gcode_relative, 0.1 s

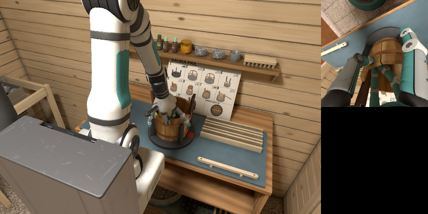R 441 -21 175, 14 -17 -98, 97 21 10, 7, tips 0 -13 145, 89 -29 145, 6 9 145, -6 9 145, -89 -29 145. Base. Camera -260 -273 819, 73 31 -61, 38 -92 -1

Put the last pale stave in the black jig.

G91 G1 X0.2 Y0.4 Z-0.4 A0.0 B0.0 C0.0 S11.3
M100 (thumb) 0.0 -2.4 3.0
M100 (middle) 0.5 1.5 1.5
M100 (ring) -1.1 2.0 2.0
